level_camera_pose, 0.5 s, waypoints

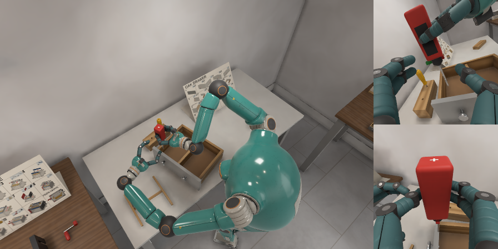R -160 1059 734, -82 23 53, 54 -1 84, 35, tips 0 -26 144, 12 26 146, -12 26 146. L -198 1108 671, 54 0 84, 76 42 -49, 67, tips 0 42 145, 12 -42 147, -12 -42 147. Base. Camera 1403, -1 80 60, 100 2 0
R460765433418523553554499584035t500500500i500500500m500500500 L450777418554500584576542451067t500500500i500500500m500500500 B500500500

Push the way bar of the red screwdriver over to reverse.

R460765433418523553554499584020t500541476i500463483m500464484 L450777418554500584576542451068i500501500 B501499488
